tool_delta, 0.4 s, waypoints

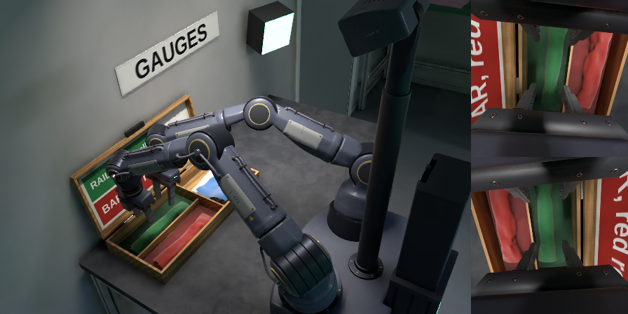R -294 967 1040, -7 99 -10, -82 0 57, 48. L -348 967 963, 7 99 10, 82 0 -57, 48. Base. Camera 1068, -4 62 79, 100 7 0

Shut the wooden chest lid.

R497501479489497499500 L493509485500497500500 B500500500
